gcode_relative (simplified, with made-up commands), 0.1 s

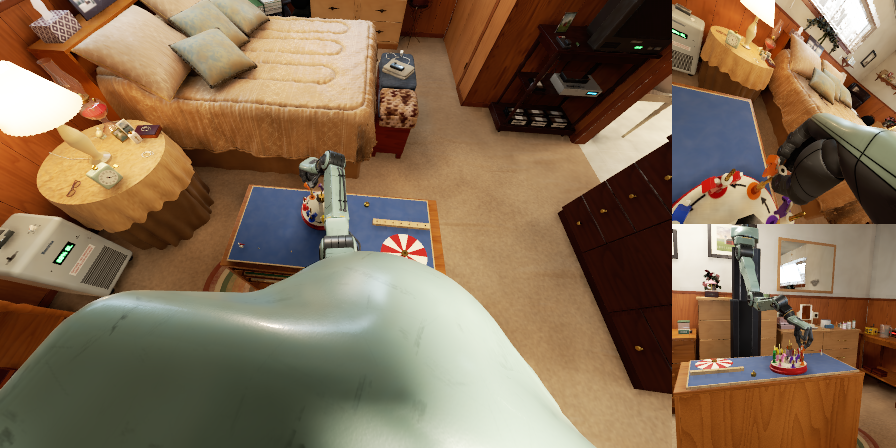R 636 368 920, 3 5 -100, 45 89 6, 11, tips 19 40 149, 31 71 150, 8 71 150, -13 51 68. Base. Head 21 62. Camera 69 24 1726, 45 17 -88, 37 -93 0

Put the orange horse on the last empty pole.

G91 G1 X0.5 Y-0.2 Z-4.4 A0.0 B0.0 C0.0 S0.0
